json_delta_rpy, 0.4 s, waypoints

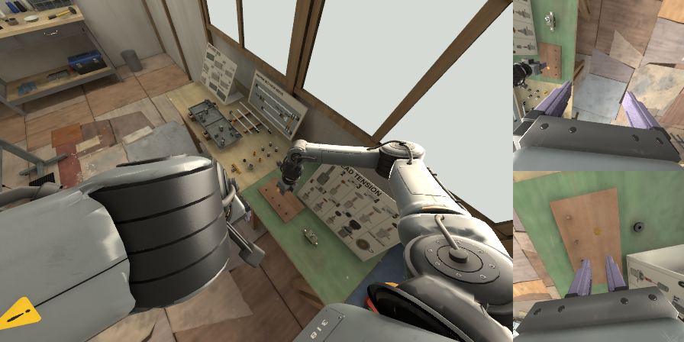R 407 -362 95, 0 0 -100, 1 -100 0, 28. L 319 -31 490, 0 0 -100, 0 100 0, 94. Base. Camera 214 -40 879, 41 -30 -86, -60 -80 0

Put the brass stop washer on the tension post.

{"right": {"position": {"x": 43.3, "y": -5.0, "z": -40.0}, "rotation": {"roll": -0.2, "pitch": -0.2, "yaw": 0.0}}, "left": {"position": {"x": 0.0, "y": 0.1, "z": 0.0}}, "base": {"forward": -0.2, "left": -0.1, "turn_left": 0.0}}
